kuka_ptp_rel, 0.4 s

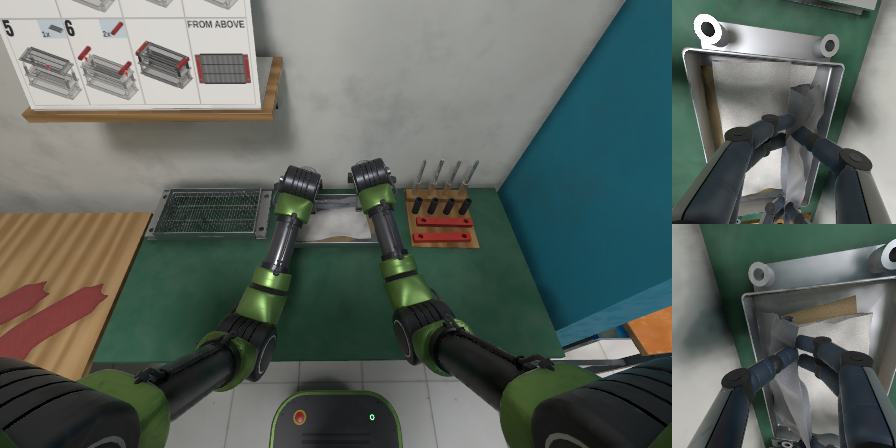R joints -16 24 86 -14 -62 -163, 692 -79 866, 16 0 -99, -99 0 -16, 0, tips 0 5 142, 12 20 146, -12 21 146. L joints -17 20 94 -14 -66 -163, 661 77 873, 16 0 -99, 99 0 16, 0, tips 0 16 143, 12 4 144, -12 -2 142. Torso joints 578. Base. Head 0 55. Camera 107 0 1573, 57 0 -82, 0 -100 0

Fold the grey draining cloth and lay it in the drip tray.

R: PTP_REL {A1 -0.36, A2 -1.21, A3 0.69, A4 0.01, A5 -1.12, A6 0.24}
L: PTP_REL {A1 -0.38, A2 -1.77, A3 1.12, A4 0.10, A5 -0.90, A6 0.32}
